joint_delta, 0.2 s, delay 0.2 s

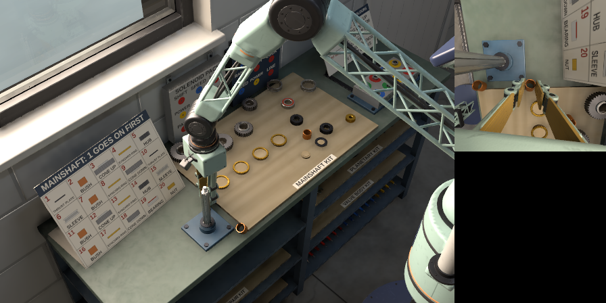R joints -31 49 105 0 26 -49, 684 400 49, 0 0 -100, 99 -16 0, 30. Torso joints 153. Camera -238 1136 1531, 50 -45 -74, -68 -73 -2

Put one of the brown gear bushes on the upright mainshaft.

R500484500500516500490
